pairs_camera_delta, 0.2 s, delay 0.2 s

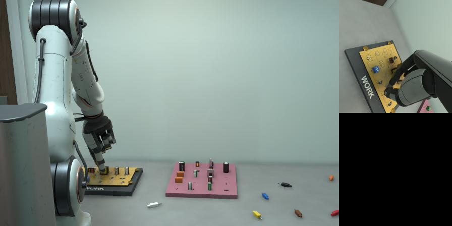R -236 182 1444, 32 93 16, -32 -5 95, 0, tips 31 49 177, 31 79 176, 8 57 91, -14 53 83, -30 54 77. Base. Camera 593, -3 -97 -23

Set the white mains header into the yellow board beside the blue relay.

position x=-66 y=+4 z=+13 rotation rx=-1.6 ry=+14.7 rz=+2.8 grip=+1 thumb thumb_x=+0 thumb_y=+3 thumb_z=-1 index index_x=+0 index_y=-2 index_z=-1 middle middle_x=+0 middle_y=+0 middle_z=+0 ring ring_x=-1 ring_y=+0 ring_z=+0 little little_x=+1 little_y=+0 little_z=+0 | base forward=+0 left=+0 turn_left=+0.0
